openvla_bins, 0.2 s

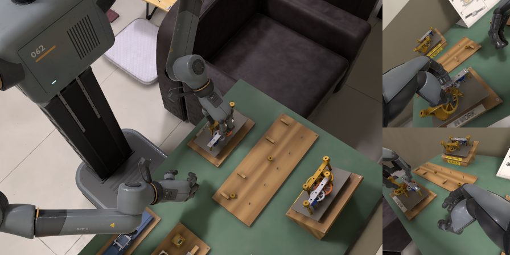R -27 147 1168, 12 -25 96, 96 29 -4, 30, tips 17 23 123, 26 70 125, 6 70 125, -15 71 121. L 82 -5 1205, 10 49 87, -73 -55 39, 29, tips 14 -23 123, 25 -69 124, 6 -68 125, -13 -40 67. Base. Camera 1158, -7 -47 -88

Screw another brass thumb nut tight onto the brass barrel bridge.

128 128 128 128 128 128 80 128 128 128 128 128 128 128 128 128 128 128 128 128 127 128 128 128 128 67 128 127 128 128 128 128 128 128 128 128 128 128 128 128 128
